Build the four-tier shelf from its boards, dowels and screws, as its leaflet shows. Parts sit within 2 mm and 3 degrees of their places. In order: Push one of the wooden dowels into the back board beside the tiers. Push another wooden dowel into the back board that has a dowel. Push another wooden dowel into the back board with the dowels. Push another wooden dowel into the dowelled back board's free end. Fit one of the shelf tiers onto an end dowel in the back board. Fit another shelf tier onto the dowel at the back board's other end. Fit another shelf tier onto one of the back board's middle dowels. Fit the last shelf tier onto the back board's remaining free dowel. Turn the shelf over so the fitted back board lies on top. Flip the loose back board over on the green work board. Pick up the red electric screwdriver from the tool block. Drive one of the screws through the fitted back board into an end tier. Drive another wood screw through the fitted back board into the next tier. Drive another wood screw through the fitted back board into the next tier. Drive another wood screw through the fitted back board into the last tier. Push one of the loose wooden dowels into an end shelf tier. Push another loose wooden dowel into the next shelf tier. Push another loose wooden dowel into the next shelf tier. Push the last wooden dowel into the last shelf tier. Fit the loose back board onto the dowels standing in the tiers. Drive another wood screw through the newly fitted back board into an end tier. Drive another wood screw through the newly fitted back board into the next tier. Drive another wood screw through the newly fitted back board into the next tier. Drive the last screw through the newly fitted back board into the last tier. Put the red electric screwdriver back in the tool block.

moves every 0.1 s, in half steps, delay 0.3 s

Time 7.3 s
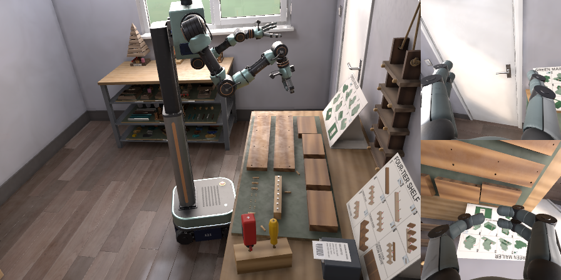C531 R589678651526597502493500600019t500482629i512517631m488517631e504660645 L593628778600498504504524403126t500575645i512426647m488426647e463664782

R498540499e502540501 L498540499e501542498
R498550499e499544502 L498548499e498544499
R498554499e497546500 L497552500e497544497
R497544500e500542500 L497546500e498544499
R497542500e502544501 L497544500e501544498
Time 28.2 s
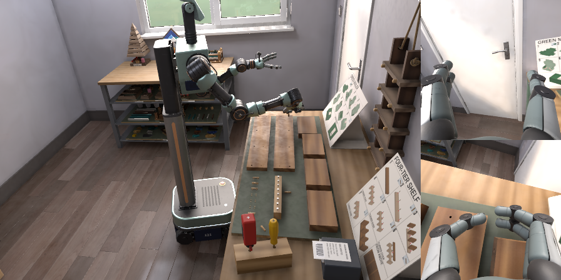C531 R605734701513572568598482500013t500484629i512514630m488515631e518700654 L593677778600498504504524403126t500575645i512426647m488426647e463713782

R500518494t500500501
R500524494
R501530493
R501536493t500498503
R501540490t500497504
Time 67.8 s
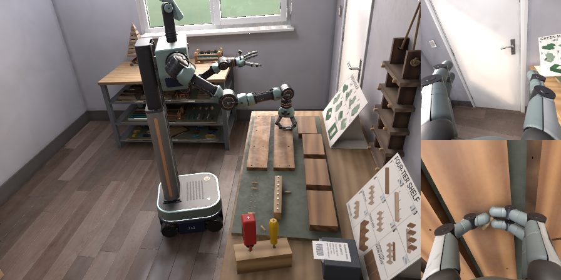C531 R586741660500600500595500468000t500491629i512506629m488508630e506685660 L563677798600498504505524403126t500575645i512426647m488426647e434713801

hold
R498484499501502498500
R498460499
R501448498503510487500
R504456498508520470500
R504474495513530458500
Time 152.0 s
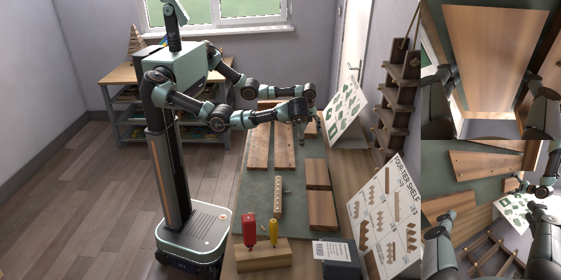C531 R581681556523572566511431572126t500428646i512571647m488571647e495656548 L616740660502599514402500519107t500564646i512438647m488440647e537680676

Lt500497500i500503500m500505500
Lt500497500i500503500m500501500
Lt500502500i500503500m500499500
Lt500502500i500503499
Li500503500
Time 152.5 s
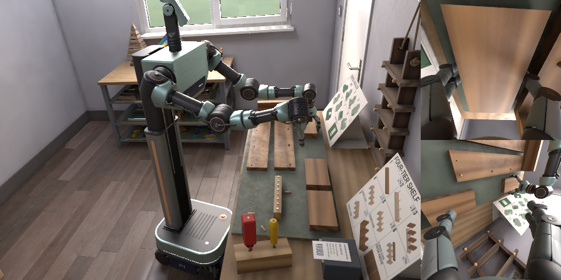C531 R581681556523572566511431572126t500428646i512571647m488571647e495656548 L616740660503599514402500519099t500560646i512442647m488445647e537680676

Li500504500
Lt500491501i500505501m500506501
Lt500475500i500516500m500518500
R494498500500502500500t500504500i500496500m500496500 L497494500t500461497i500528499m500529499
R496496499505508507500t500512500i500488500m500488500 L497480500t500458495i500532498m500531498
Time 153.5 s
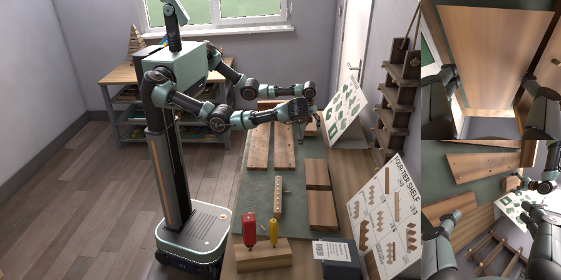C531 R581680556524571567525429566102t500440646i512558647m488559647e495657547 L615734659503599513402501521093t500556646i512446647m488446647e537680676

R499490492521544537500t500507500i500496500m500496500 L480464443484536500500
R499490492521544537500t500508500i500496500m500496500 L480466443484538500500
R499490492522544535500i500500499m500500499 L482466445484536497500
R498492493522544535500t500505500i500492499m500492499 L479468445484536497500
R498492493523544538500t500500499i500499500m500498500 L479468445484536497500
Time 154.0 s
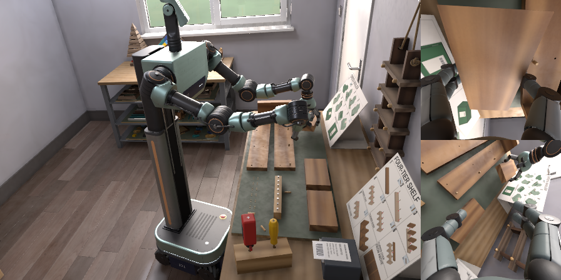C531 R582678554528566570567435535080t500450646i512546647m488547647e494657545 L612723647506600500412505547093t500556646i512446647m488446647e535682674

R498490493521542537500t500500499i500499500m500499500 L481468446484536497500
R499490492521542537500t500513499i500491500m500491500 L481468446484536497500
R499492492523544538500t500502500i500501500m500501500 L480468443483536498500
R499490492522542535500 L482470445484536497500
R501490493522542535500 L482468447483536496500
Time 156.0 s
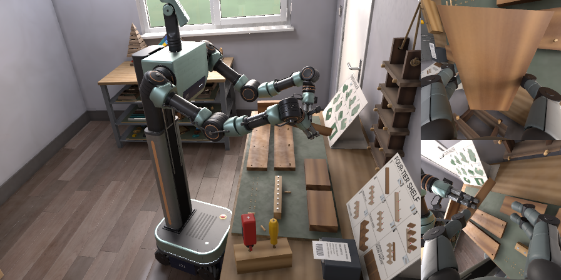C531 R586671545549563559515561422071t500455645i512544646m488543646e490662543 L593694588479582446518557580093t500556646i512446647m488446647e537672653

R500490494521540534500 L479468448481534494500
R500490494521538531500 L483470456484530494500
R500492497517532526500 L483474462485524493500
R498494499513524519500 L487480473488518495500
R497494500509518513500 L487484481491514498500
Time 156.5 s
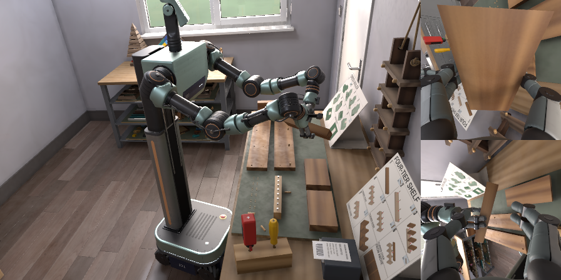C531 R587669542550567554467573440071t500455645i512544646m488543646e491661543 L589686573466575443543566561093t500557646i512446647m488446647e540662645

R497496500505510507500 L491488492
L494494498498502499500
L497496503
hold
hold
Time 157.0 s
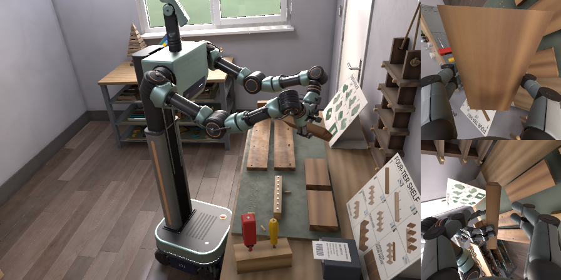C531 R587668542550569552452573451071t500455645i512544646m488543646e492660544 L586683568462572442551569552093t500557646i512446647m488446647e541658642

hold
hold
R497496503 L496496505
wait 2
R497498503
hold
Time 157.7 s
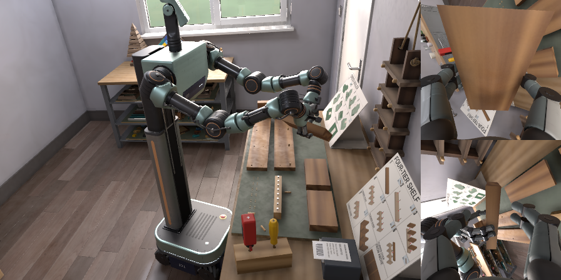C531 R587668542550569552452573451071t500455645i512544646m488543646e492660544 L587683569462572442551569552093t500557646i512446647m488446647e541658643

R499500504502500501500t500504500i500496500m500496500
R505514512505504504500t500505500i500495500m500495500
R513532522506508505500t500505500i500495500m500495500
R519544530505506504500t500505500i500495500m500495500
R524544534504504501500t500505500i500495500m500495500
R524536531t500505500i500495500m500495500
R520530525t500505500i500495500m500495500
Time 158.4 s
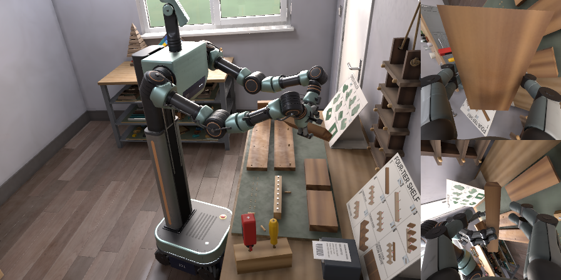C531 R590673545550569553448573455062t500460645i512539647m488539646e492661546 L587683569462572442551569552093t500557646i512446647m488446647e541658643

R514518520t500505500i500495500m500495500 L496496502
R508512515t500505500i500495500m500495500
Rt500505500i500495500m500495500
R497500503t500505500i500495500m500495500
Rt500505500i500495500m500495500
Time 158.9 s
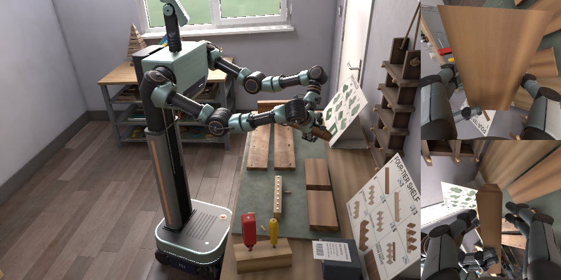C531 R595682551551568553448573456047t500467645i512532647m488532647e494661550 L587683569462572442551569552093t500557646i512446647m488446647e541658643

Rt500505500i500495500m500495500
Rt500505500i500495500m500495500
Rt500505500i500495500m500495500
Rt500501500i500495500m500499500
Rt500507498i500495499m500495499
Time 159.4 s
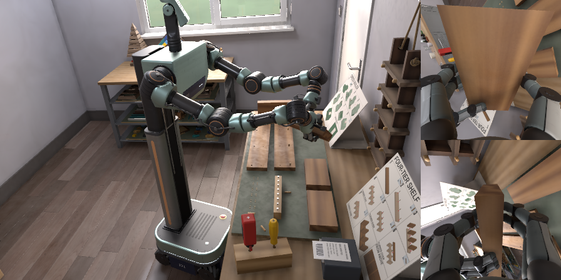C531 R596682551551568553448573456033t500475645i512525647m488525647e494661550 L587683569462572442551569552093t500557646i512446647m488446647e541658642

Rt500521492i500485495m500485495
Rt500532484i500476490m500475490
Rt500534481i500473488m500473488
Rt500534482i500472488m500472489
R496496502500500500500 L497494503
R496486502e503480497 L497486503e503482500
R496470502e503464497 L497470503e503466500
R496454502e503450497 L497454503e503452500
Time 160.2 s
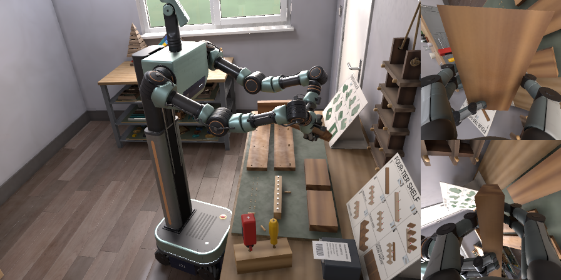C531 R596682552551568553448573456026t500479645i512522646m488522646e494661550 L586683569462572442551568552093t500556646i512446647m488446647e541658642

R496450502e503446497 L495448503e503448500
R496454502e503448497 L495452503e503450500
R496468502e503462497 L496468502e503460500
L497484503
hold
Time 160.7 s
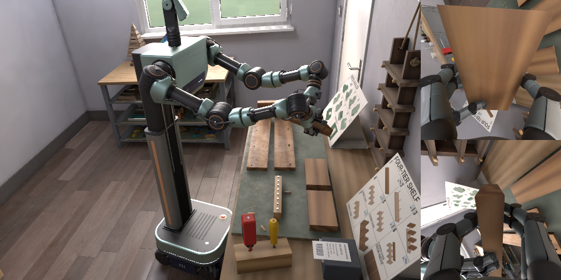C531 R596674552550568553448573456026t500479645i512522646m488522646e494651550 L587675569462572442551568552093t500556646i512446647m488446647e541648642

hold
hold
hold
B500500501
L496496502 B500501507
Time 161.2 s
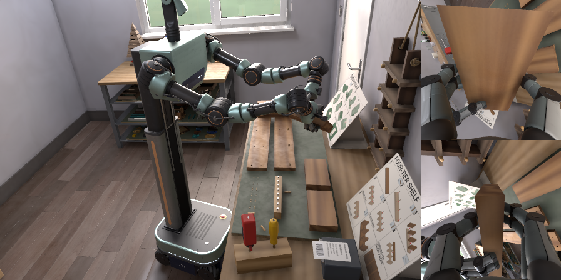C531 R596671552550568553447573456026t500478645i512522646m488522646e494649550 L587672569462572442551568552093t500556646i512446647m488446647e541647642

B500502518
B500503530
B501503541
B501504552
B501505560
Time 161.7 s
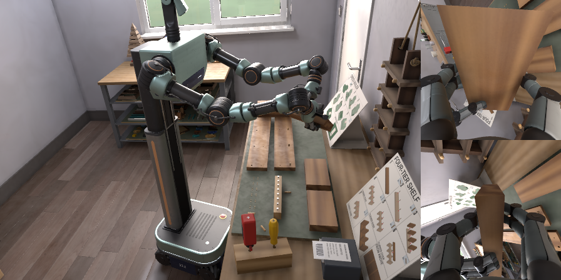C531 R599671557549568555449573455026t500479645i512522646m488522646e498649554 L589672573464572441549568554093t500556646i512446647m488446647e541646648

B500506568
B500507574
B500507579
B501507581
B501507582
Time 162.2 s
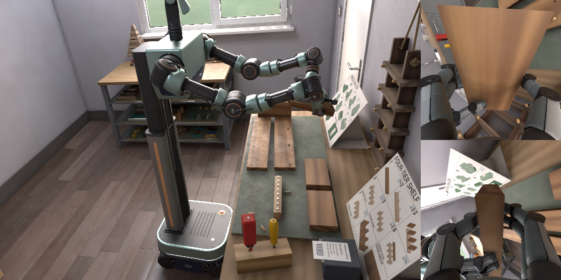C531 R613671594536568564459573445026t500479645i512522646m488522646e516649572 L600672608477572435537568563093t500556646i512446647m488446647e537647673

B500507582
R496496499 B500507578
B500507576
B501506568
B500505561
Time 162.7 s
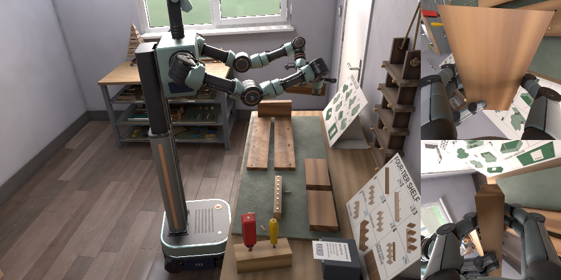C531 R619671650516568571477573436026t500479645i512522646m488522646e533649601 L603672660497572431517569571093t500556646i512446647m488446647e524647703

B500504551
B500504542
B501503531
B501501519
B500500507
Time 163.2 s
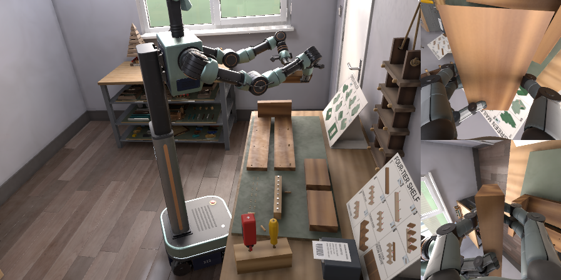C531 R613671693500568573492573432026t500479645i512522646m488522646e540649623 L594672699512572432501569573093t500556646i512446647m488446647e509647722

hold
hold
hold
hold
hold
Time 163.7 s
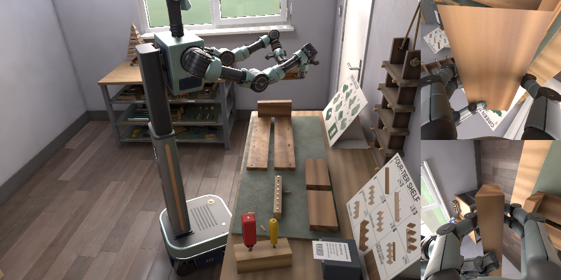C531 R610671701497568573495573432026t500479645i512522646m488522646e540649627 L592672706516572433498569573093t500556646i512446647m488446647e507647725

hold
hold
hold
R495498496 Lt500470498i500524499m500523499
Lt500491501i500507501m500507501
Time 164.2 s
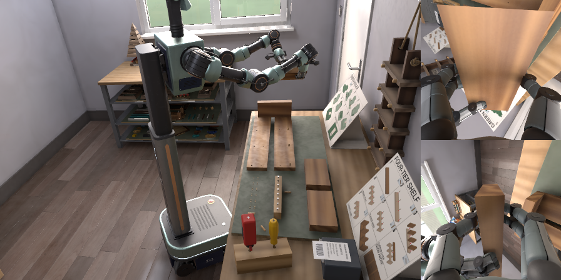C531 R610671701497568573495573432026t500479645i512522646m488522646e540649627 L592672706516572433498568573093t500556646i512446647m488446647e507646725

R497500497 Lt500501500i500499500m500499500
Lt500502500i500498500m500498500
R497498495 L496494502t500502500i500497500m500497500
R497502492t500533483m500472487 Lt500503500i500495500m500495500
R500512482 Lt500511500i500487500m500487500
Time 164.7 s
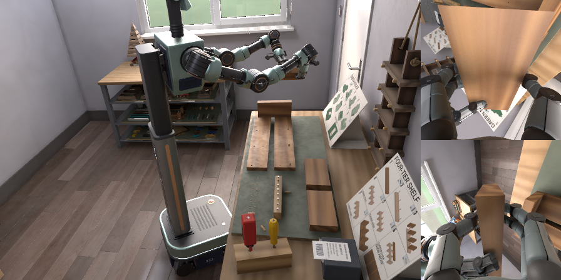C531 R610672701497568573495573432026t500479645i512522646m488522647e540650627 L592672706516572433498569573098t500560645i512445647m488445647e507646725

R500526466 L494496500t500514499i500486500m500486500
R493536438496500502500 L493492502t500510499
R480538414492500503500 L493490505t500502500
R467530395488500505500 L493490505
R456526388485500505500 L493490505t500498501
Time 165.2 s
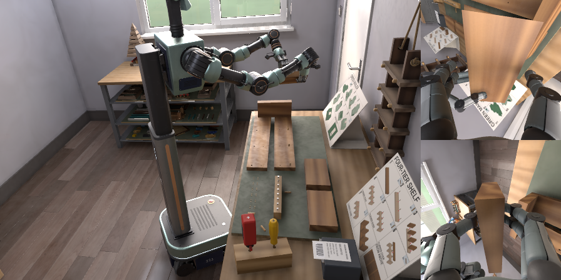C531 R610677694497569572495572431026t500479645i512522646m488522647e539655623 L591671707516572432498569573126t500574645i512429647m488429647e507646725

R451522389483500504500 L495490503
R451524389483502504500 L495492503
R451524389483502504500
R452524387483502504500
R451524386482502503500
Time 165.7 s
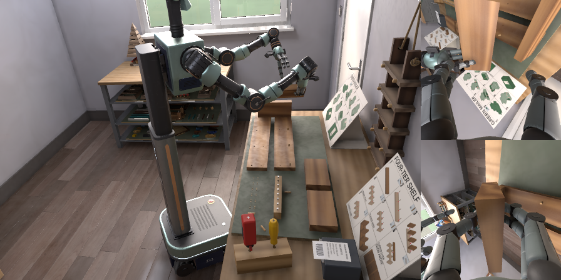C531 R600686666496578563493562422026t500479645i512522646m488522647e532670606 L591670709516572432498569573126t500572645i512428647m488429647e507646726

R451524389482504503500
R449526387480504504500
R449524387479502503500
R451522389479502503500
R449524387476502503500
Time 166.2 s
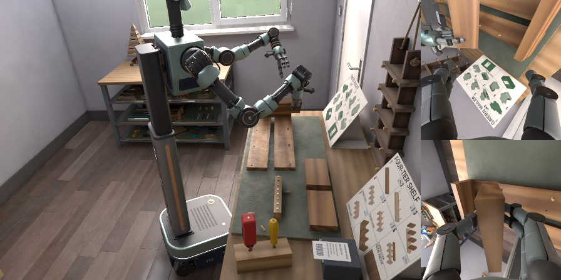C531 R588693636497587549489549413026t500479645i512522646m488522647e522677583 L591670709516572432498569573126t500572646i512428647m488429647e507646726

R449524387475504505500
R451522392475502505500
R451522389475502505500
R451522392475502505500
R449526387472504508500
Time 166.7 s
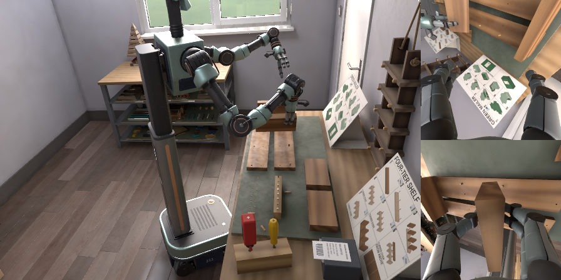C531 R575701607496595530486529405026t500479645i512522646m488522647e511672554 L591670708516572432498569573126t500572646i512428647m488429647e507645726

R451526394471502509500
R461528411475502507500
R470532434479500506500
R482536463
R489536485
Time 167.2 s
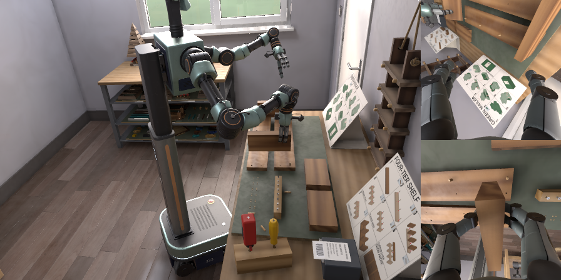C531 R564709580491599507483506402026t500479645i512522646m488522647e503652531 L591669708516572433498569573126t500572646i512428647m488429647e507645726

R494520498
R496504502
hold
hold
R497494500499500502500t500532484i500472488m500471487
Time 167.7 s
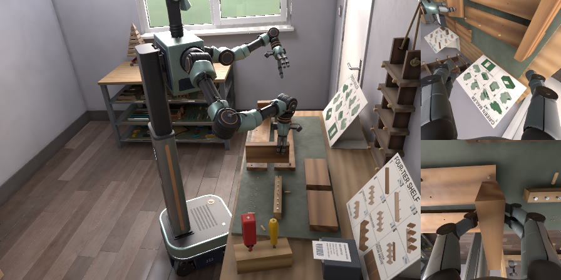C531 R562716575490599502484500401026t500479645i512522646m488522647e500654531 L591670708516572433498569573126t500572646i512428647m488429647e507645726

hold
L496498502
hold
L495498503
hold
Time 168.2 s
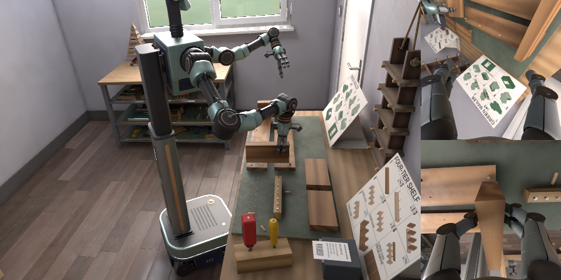C531 R562716575490599502484500401026t500478645i512522646m488522647e500655531 L591670709516572433498569573126t500572646i512428647m488429647e507645726

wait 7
R506496500
R514498499
R520500499499502502500
R523500498497502503500
R521500500
R516500500
R510500498 L496496502
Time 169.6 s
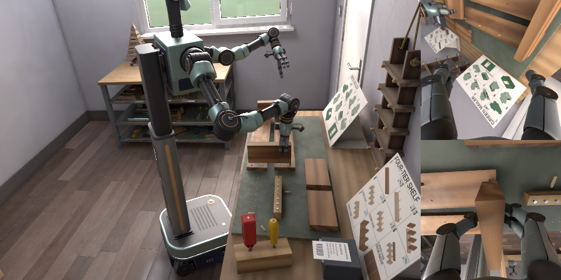C531 R565717574490599501483499402026t500478645i512522646m488522647e502661536 L591670709516572433498569573126t500572646i512428647m488429647e507645727

R506500500
R501500498
R497500500
R497502500
R496502502
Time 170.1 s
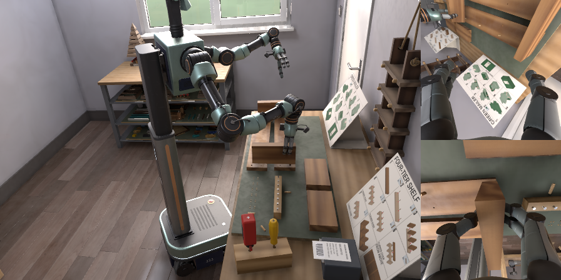C531 R569718574489599501483499402026t500478645i512522646m488522647e503664540 L591669709516572433498569573126t500572646i512428647m488429647e507645727

R496502502
R497502500
R497502500
R497502500
hold
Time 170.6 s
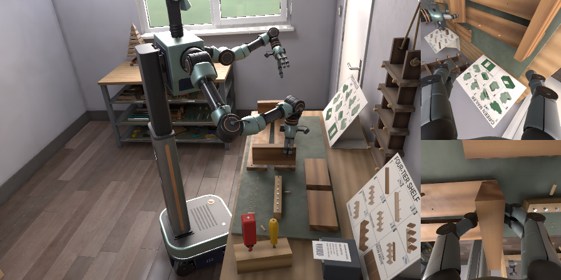C531 R569720574489599501483499402026t500478645i512522646m488522647e503665541 L591669709516572433498569573126t500572646i512428647m488429647e507645727

hold
hold
hold
R497500500
R497502500502498501500m500471486
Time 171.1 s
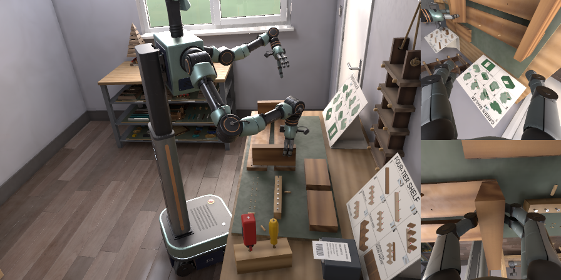C531 R569720574489599500483499402026t500478645i512522646m488522647e503665541 L591669709516572433498569573126t500572646i512428647m488429647e507645727

R497506500
R497510500
R497514500
R497518500
R497522500
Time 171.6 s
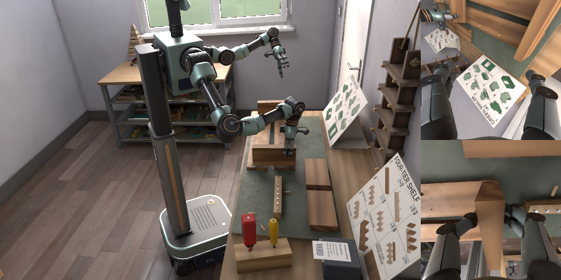C531 R569721574489599501483499401026t500478645i512522646m488522646e503666541 L591669709516572433498569573126t500572646i512428647m488429647e507645727

R497526500
R497528500t500534482i500473489m500473488
R497530500
R497534500500500503500
R496538499
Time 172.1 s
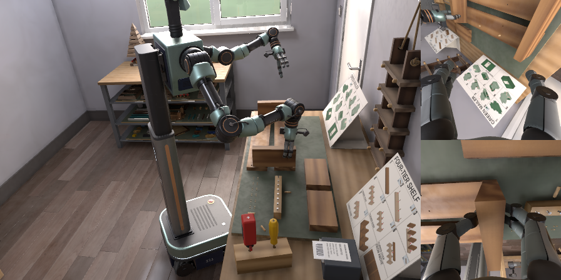C531 R569723574490599501484499401026t500479644i512522646m488522646e502667543 L590669709516572432498569573126t500572646i512428647m488429647e507645727

hold
hold
R495522496t500531484m500471489
R495514496
R495512496
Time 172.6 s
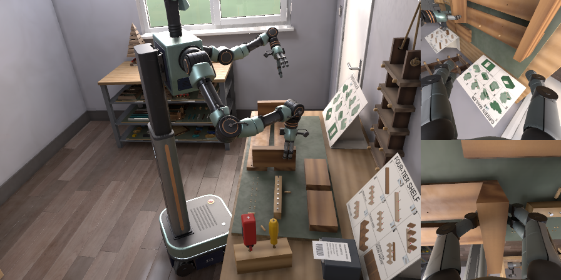C531 R570724574489599500484498401026t500481643i512524646m488524646e503669545 L590669709516572432498569573126t500572646i512428647m488429647e507645727

hold
hold
hold
hold
R496514499500500500500t500518492i500483495m500483495
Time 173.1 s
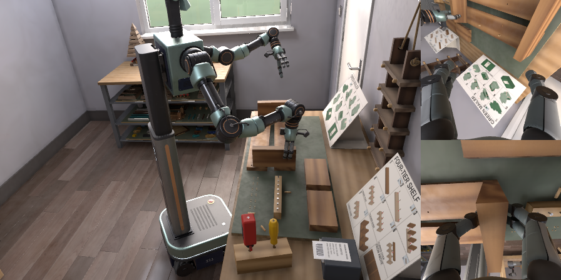C531 R570724574489599500484498401026t500480643i512524646m488523646e503668544 L590669709516572432498569573126t500572646i512428647m488429647e507645727

R496512499t500502500i500498500m500498500
Rt500499500i500501500m500501500
R496510499t500498500i500502500m500502500
R496502499t500498500i500503500m500503500
R497492500t500492500i500507500m500507500
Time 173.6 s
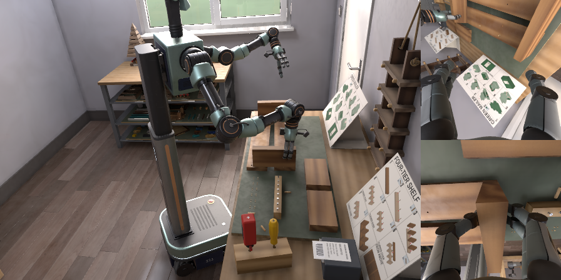C531 R569725574489599500484498401030t500478644i512525646m488525646e502669544 L591669709516572432498569573126t500572646i512428647m488429647e507645727

R497482500t500481501i500515500m500515500
R497468503t500473501i500522501m500522501
R497448503t500472501i500526501m500526501
R500432500500498500500t500476500i500527500m500526500
R509426492500486500500t500477500i500522499m500523499
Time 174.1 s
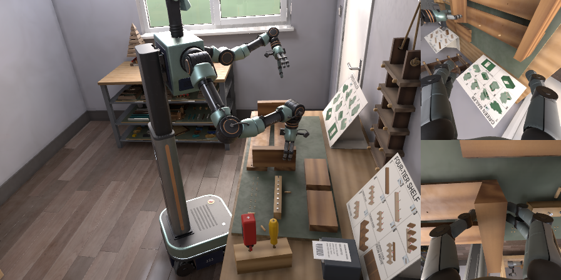C531 R569722574489599500484498401063t500460645i512539647m488539647e503667543 L591669709516572433498569573126t500572646i512428647m488429647e507645727

R519434487500472500500t500486500i500515499m500515499
R526450483501462498500t500492499i500507499
R527468481501458498500t500497500
R528482480500458500500t500499500
R528488480500458500500
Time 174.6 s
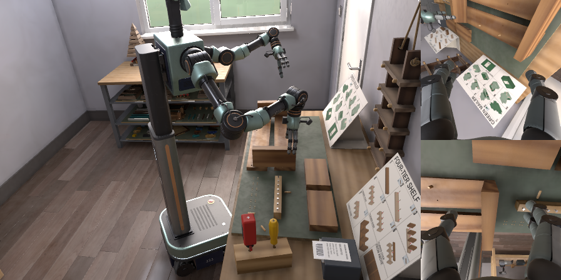C531 R573707572489599499501499400124t500429646i512571647m488571647e508659538 L591669709516572433498569573126t500572646i512428647m488429647e507645727

R528494480501456498500
R528496480501456498500
R528498480501456498500
R527500481500458500500
R525502480498458499500
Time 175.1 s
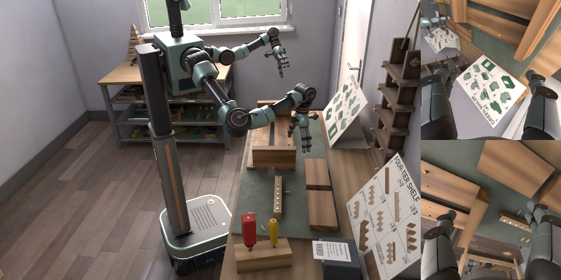C531 R582704566491599496539500408126t500428646i512571646m488571646e513660542 L591669709516572433498569573126t500572646i512428647m488429647e507645727

R527502478498458499500
R527504478499456502500
R527508478497456503500
R525512480497458503500
R526518483497458500500
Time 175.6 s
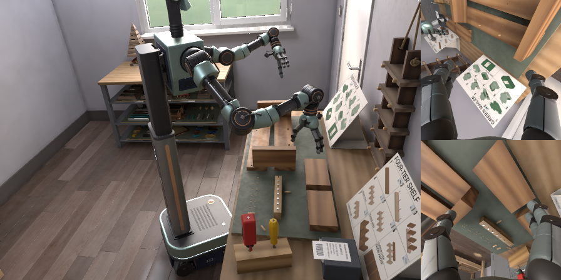C531 R590705560492599493570500429126t500428646i512571646m488571646e517661546 L591669709516572433498569573126t500572646i512428647m488429647e507645727

R523526488497458500500
R521538494497456500500
R521552503498456499500
R519564509498460499500
R512562510498472499500
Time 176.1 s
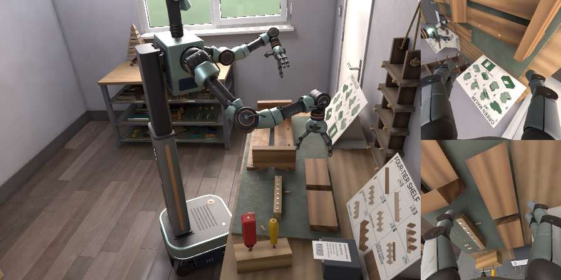C531 R597712556494599488592501460126t500428646i512571646m488571646e521664553 L591669709516572433498569573126t500572646i512428647m488429647e507645727

R505556510498486499500
R499542504
R497530500498498499500
R497514500
hold
